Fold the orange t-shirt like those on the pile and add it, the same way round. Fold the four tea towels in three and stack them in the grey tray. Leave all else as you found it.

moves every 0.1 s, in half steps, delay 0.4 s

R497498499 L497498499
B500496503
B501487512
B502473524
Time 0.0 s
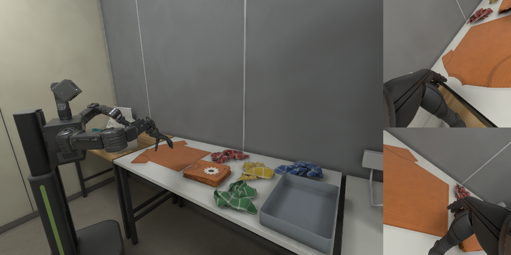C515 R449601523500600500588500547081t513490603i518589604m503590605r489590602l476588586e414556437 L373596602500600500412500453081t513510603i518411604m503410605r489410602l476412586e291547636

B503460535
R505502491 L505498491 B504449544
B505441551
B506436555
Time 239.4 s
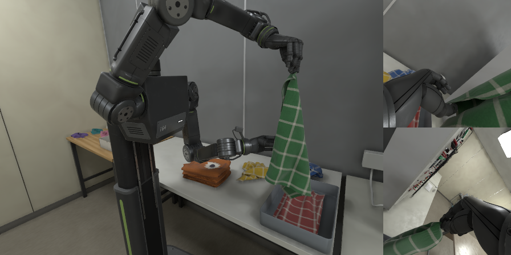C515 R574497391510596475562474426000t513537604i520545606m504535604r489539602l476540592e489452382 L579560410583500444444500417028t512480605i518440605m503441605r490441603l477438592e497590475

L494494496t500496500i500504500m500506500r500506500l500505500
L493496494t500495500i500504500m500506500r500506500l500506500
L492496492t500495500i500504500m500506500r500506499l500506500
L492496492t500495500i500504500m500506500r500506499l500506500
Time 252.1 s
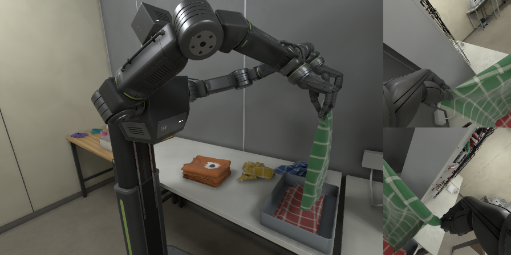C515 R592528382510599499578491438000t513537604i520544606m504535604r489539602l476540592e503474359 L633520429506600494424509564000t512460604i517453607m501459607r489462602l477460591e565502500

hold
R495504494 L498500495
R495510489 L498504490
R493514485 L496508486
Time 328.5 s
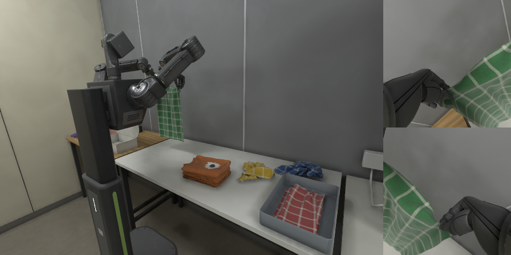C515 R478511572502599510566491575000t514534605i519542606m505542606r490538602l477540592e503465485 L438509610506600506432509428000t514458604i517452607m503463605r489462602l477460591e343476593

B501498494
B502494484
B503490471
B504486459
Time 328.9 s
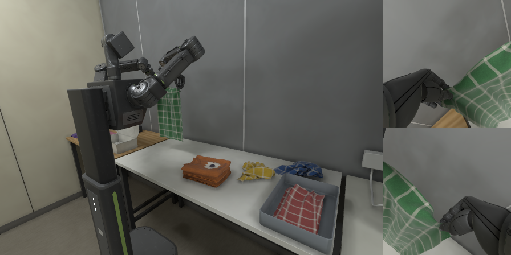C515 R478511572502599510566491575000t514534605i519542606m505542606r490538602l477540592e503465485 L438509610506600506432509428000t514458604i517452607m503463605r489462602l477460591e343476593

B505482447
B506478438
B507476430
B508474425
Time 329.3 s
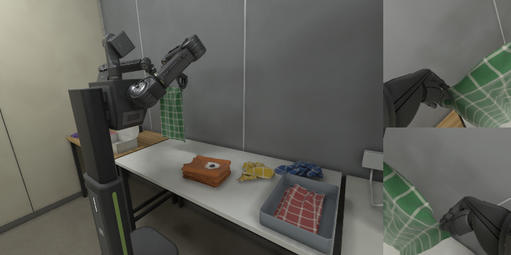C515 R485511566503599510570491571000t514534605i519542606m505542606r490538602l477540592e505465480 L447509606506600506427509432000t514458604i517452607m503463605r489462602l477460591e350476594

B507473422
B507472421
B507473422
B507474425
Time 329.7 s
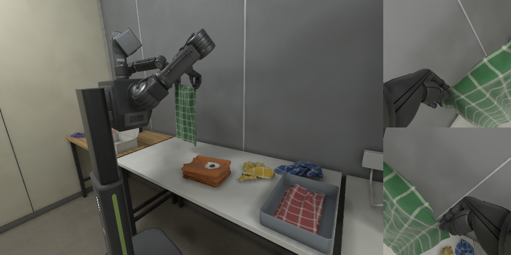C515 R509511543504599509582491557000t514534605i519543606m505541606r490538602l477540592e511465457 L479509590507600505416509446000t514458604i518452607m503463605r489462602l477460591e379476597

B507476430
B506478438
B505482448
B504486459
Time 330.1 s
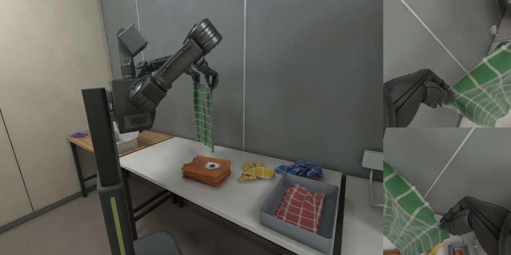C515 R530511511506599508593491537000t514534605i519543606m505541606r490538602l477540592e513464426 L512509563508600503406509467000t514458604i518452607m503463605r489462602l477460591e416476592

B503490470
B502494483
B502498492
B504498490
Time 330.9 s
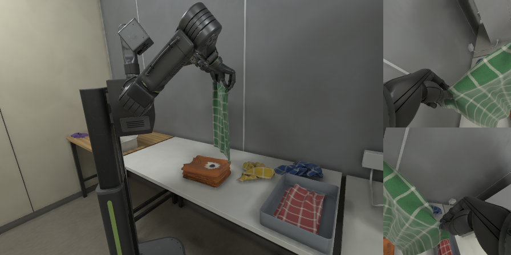C515 R543511475508599507598491515000t514534605i519543606m505541606r490538602l477540592e507465393 L536509530509600501401509488000t514458604i518452607m503463605r489462602l477460591e453476578

B523488434
B525486428
B526486423
B526485420
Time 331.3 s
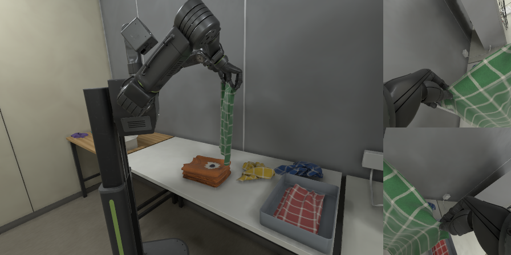C515 R550511461509599505600491505000t514534605i519543606m505541606r490538602l477540592e505465384 L549509516509600500400509499000t514458604i518452607m503463605r489462602l477460591e469476574

B526485420
B526485423
B525487427
B523488433
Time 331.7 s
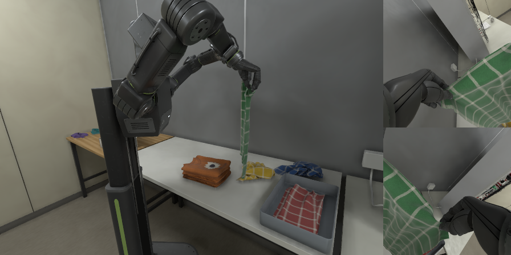C515 R559511425510599503598491480000t514534605i519543606m505541606r490538602l477540592e496465360 L572509479508600498403509524000t514458604i518452607m503463605r489462602l477460591e511476553

B520489441
B517491451
B513494462
B509496474
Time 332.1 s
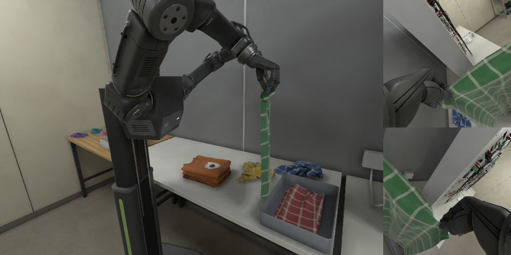C515 R560511392510599501591491460000t515534605i519543606m505541605r490538602l477540592e484465343 L584509442508600497410508544000t514458604i518452607m503463605r489462602l477460591e540476528

B504498487
hold
hold
hold
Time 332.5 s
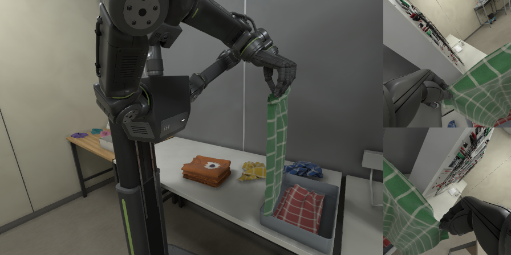C515 R557511375510599500586491450000t515534605i519543606m505541605r490538602l477540592e477464336 L586509422507600496416509553000t513458604i518452607m503463605r489462602l477460591e551476514

hold
hold
hold
hold
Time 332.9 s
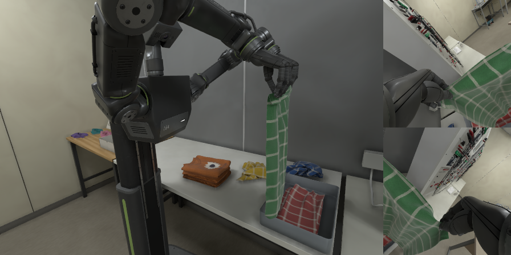C515 R556511375510599500585491449000t515534605i519543606m505541605r490538602l477540592e475465334 L586509421508600495417509554000t513458604i518452607m503463605r489462602l477460591e553476511

hold
hold
hold
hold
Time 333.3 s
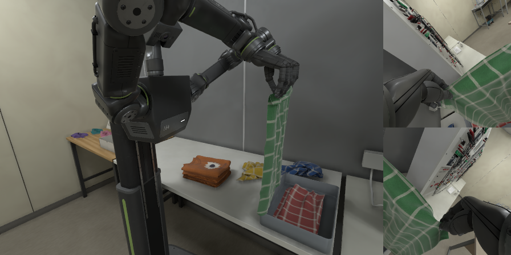C515 R556511374510599500585491449000t515534605i519543606m505541605r490538602l477540592e476465334 L587509420507600496417509555000t513458604i518452607m503463605r489462602l477460591e554476511

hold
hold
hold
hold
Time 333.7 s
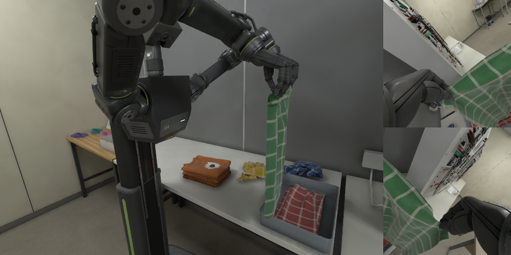C515 R556511374510599500585491449000t515534605i519543606m505541605r490538602l477540592e475465334 L586509421507600495417509555000t513458604i518452607m503463605r489462602l477460591e554476511

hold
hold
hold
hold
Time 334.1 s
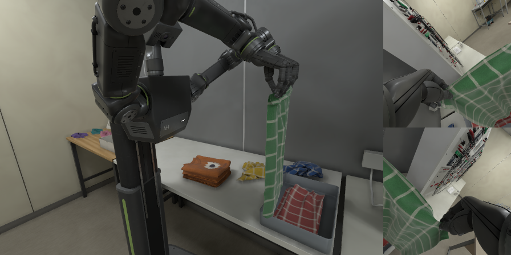C515 R556511374510599500585491449000t515534605i519543606m505541605r490538602l477540592e476465334 L586509421507600495417509555000t513458604i518452607m503463605r489462602l477460591e554476511

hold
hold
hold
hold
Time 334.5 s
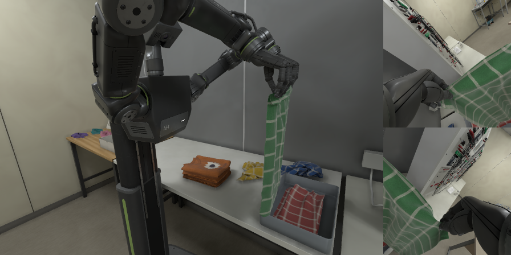C515 R556511374510599500585491449000t515534605i519543606m505541605r490538602l477540592e476465334 L586509421507600495417509555000t513458604i518452607m503463605r489462602l477460591e554476511

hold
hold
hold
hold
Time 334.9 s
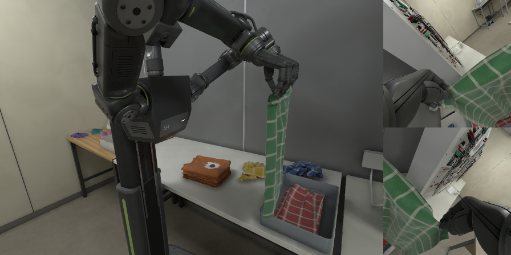C515 R556511374510599500585491449000t515534605i519543606m505541605r490538602l477540592e476465334 L586509421507600495417509555000t513458604i518452607m503463605r489462602l477460591e554476511

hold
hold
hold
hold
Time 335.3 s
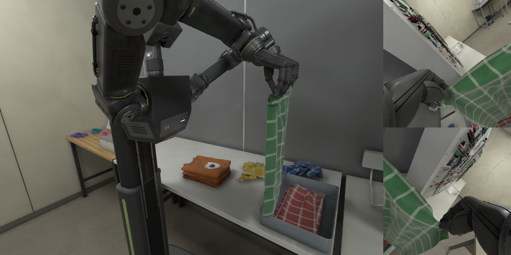C515 R556511374510599500585491449000t515534605i519543606m505541605r490538602l477540592e476465334 L586509421507600495417509555000t513458604i518452607m503463605r489462602l477460591e554476511

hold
R501500506500502500500 L502500505500502500500
R506500513e511488519 L509500511500504500500
R510502522500504500500e516480530 L517500519
R515502528500506500500e517474538 L522500525500504500500
R517500534e520470546 L526500530500504500500
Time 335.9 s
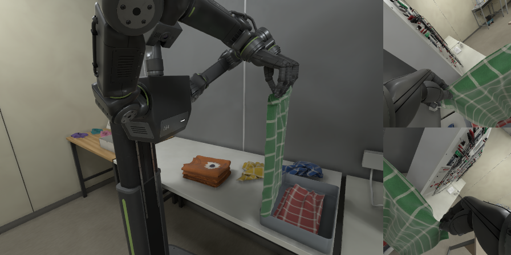C515 R556511374510599500585491449000t515534605i519543606m505541605r490538602l477540592e475465334 L586509421507600495417509555000t513458604i518452607m503463605r489462602l477460591e554476511

R518500536500506500500e521468552 L530502533500506500500
R520500539e520466559 L533502534
R522502540499506498500e521468563 L534502537500506500500
R523502542e526478558 L534500537
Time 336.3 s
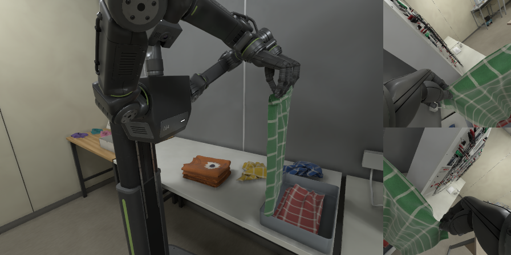C515 R558512377510600500584491447000t515534605i519543606m505541605r490538602l477540592e477462338 L589509423507600495418509556000t513458604i518452607m503463605r489462602l477460591e553478513

R523504542499506498500e532488552 L537500538499506498500
R523504542e534496546 L537500538
R523504542502506499500 L536502537499506498500
R522504540 L533502536
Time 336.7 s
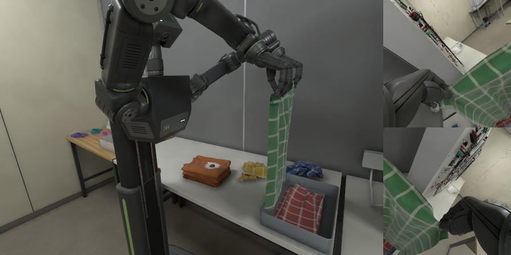C515 R562512384510600499583491444000t515534605i519543606m505541605r490538602l477540592e481456350 L595510429507600495419508559000t513458604i518452607m503463605r489462602l477460591e553482518

R521504537502506499500 L530504533500504500500
R519504533 L529502531500504500500
R516506530500506500500 L525502526502506499500
R513508525 L519502522
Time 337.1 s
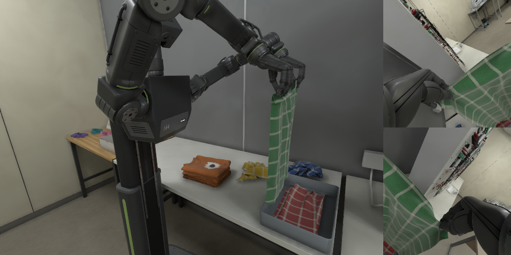C515 R566513391510599499581491442000t515534605i519543606m505540605r490538602l477540592e487455357 L602510435507600494421509561000t513458604i518452607m503463605r489462602l477460591e552485521

R511508519500506500500 L514504518500506500500
R507510515 L510508513
R504512509 L507512510
R503518507 L503518507
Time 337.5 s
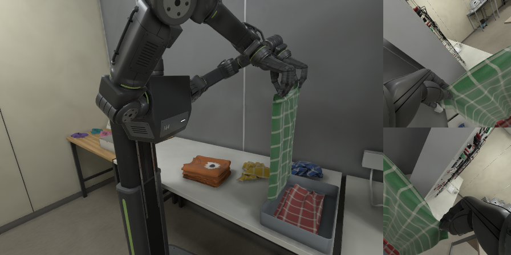C515 R570514397510600499579491440000t515534605i519543606m505540605r490538602l477540592e491456362 L607511440507600494423509563000t513458604i518452607m503463605r489462602l477460591e552488523

R502524505 L503522507
R502530505 L502528505
R502532505e513508510 L501532506
R502532505 L500532504
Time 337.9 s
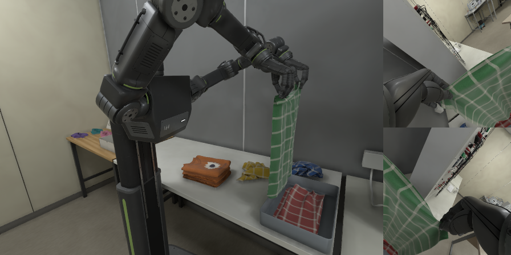C515 R572515399510600498578491438000t515534605i519543606m505540605r490538602l477540592e493457364 L609512443506600494424509564000t513458604i518452607m503463605r489462602l477460591e552489524

R500530504 L500528504
R499524503 L499524503
R498520501 L499520503
L498512501
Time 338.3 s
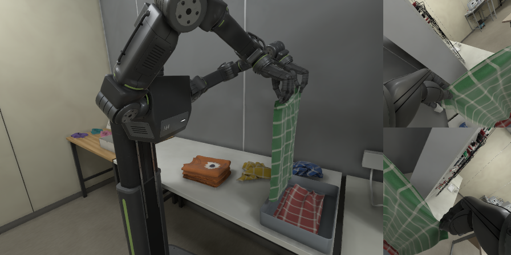C515 R573521400510600498578491438000t515534605i519543606m505540605r490538602l477540592e495458366 L610517444506600494424509564000t513458604i518452607m503463605r489462602l477460591e552492525

hold
hold
hold
hold
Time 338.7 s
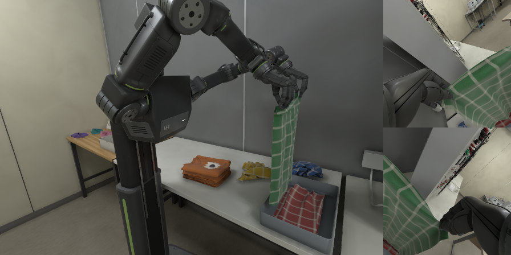C515 R573524401510600498578491438000t515534605i519543606m505540605r490538602l477540592e497459366 L610521445506600494424509564000t513458604i518452607m503463605r489462602l477460591e552493526

hold
hold
hold
hold
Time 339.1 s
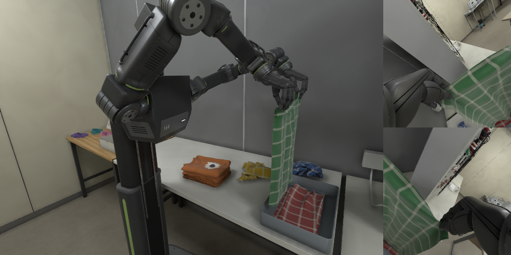C515 R573525401510600498578491438000t515534605i519543606m505540605r490538602l477540592e497460366 L610522445506600494424509564000t513458604i518452607m503463605r489462602l477460591e552494526

hold
hold
hold
hold
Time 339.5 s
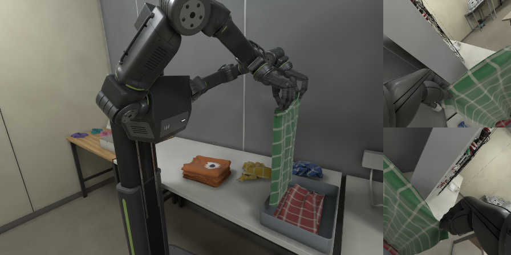C515 R573525401510600498578491438000t515534605i519543606m505540605r490538602l477540592e497460366 L610522445506600494424509564000t513458604i518452607m503463605r489462602l477460591e552494526

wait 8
R492510497 L491510495
R489522496 L486522493
R489532496 L486532493e499504503
R492536497 L491536495
R498538496 L498536495
R504538494 L504538494
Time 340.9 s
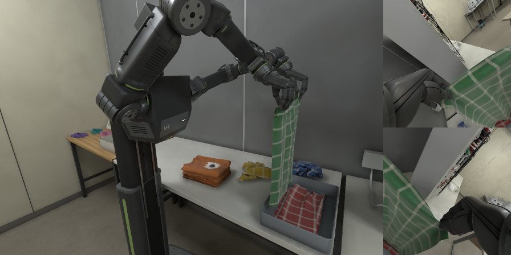C515 R573526401510600498578491438000t515534605i519543606m505540605r490538602l477540592e497460366 L610522445507600494424509564000t513458604i518452607m503463605r489462602l477460591e552494526

R510538489 L508536488
R516536482e525536482 L514536483
R521538478e525540478 L521536478
R524540474 L524540474
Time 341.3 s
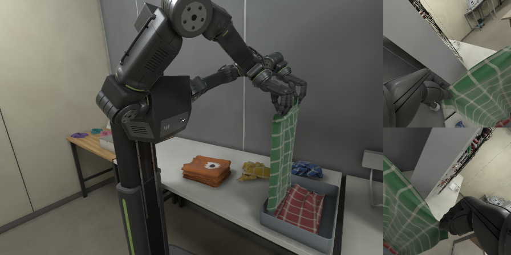C515 R573532400510600498578491438000t515534605i519543606m505540605r490538602l477540592e499462366 L609529444507600494424509564000t513458604i518452607m503463605r489462602l477460591e552495527

R526540471 L527542473
R527542473 L529542472
R529542472e524544485 L529542472
R531544471e525554478 L530542469
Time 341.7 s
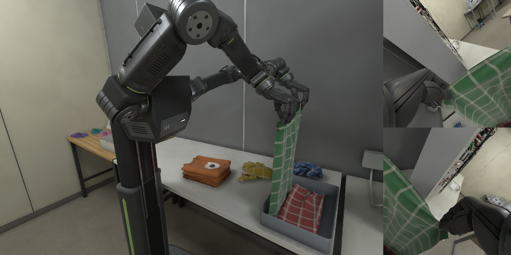C515 R576538398510600499578492438000t515534605i519543606m505540605r490538602l477540592e503467363 L612535441506600494424509564000t513458604i518452607m503463605r489462602l477460591e554496523

R532544468e524556476 L530544469
R531546466e524560476 L532544468
R532544468e523562477 L532544468
R532546468e520562480 L532544468
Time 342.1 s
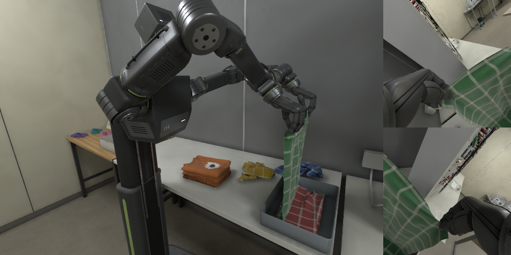C515 R580544394509600498578492438000t515534605i519543606m505540605r490538602l477540592e505472362 L617541437506600494424508564000t513458604i518452607m503463605r489462602l477460591e557496520

R530544469e519562483 L530544469
R530544469e517564484 L529544472
R527542473 L525542473
R522540475 L523538477
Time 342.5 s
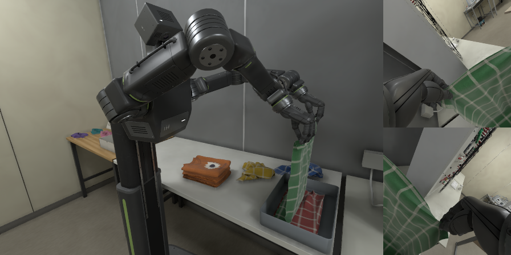C515 R587553389509600499578492438000t515534605i519543606m505540605r490538602l477540592e510483357 L623549432506600494424508564000t513458604i518452607m503462605r489462602l477460591e562497511

R516536482 L516536482
R511530486 L511530486
R505520491 L505520491
hold
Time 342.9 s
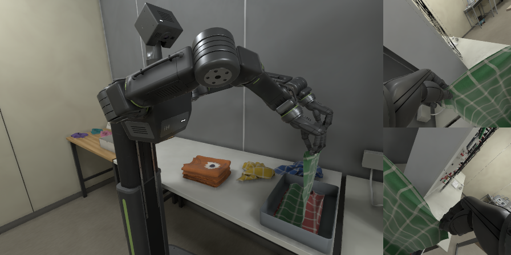C515 R591559384509600499578492438000t515534605i519543606m505540605r490538602l477540592e512490355 L628556428506600494424508565000t513458604i518452607m503462605r489462602l477460591e565499506

hold
hold
hold
hold
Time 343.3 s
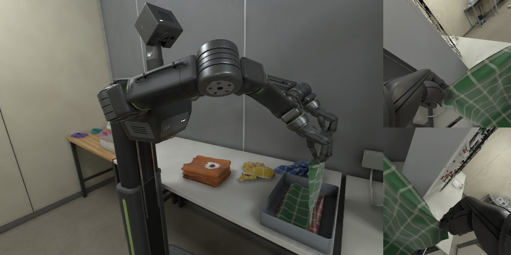C515 R594565382509600498578492438000t515534605i519543606m505540605r490538602l477540592e513495355 L631562425506600494424509564000t513458604i518452607m503462605r489462602l477460591e567502502

hold
hold
hold
hold
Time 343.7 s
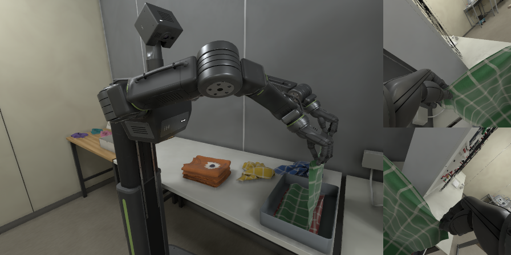C515 R594565382510600498578491438000t515534605i519543606m505540605r490538602l477540592e513495355 L631562425506600494424509564000t513458604i518452607m503463605r489462602l477460591e567502502

hold
R496508500 L496506502e503500492
R495516502e505522496 L493516503e499500494
R490526507e503534492 L490524507
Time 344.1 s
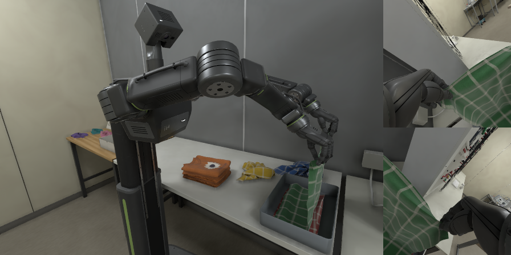C515 R594565382510600498578491438000t515534605i519543606m505540605r490538602l477540592e513495355 L631562425506600494424509564000t513458604i518452607m503463605r489462602l477460591e567502502

R484530509e503534492 L484528509
R478536514 L478534514
R474538520 L471538519
R468542525 L465542524
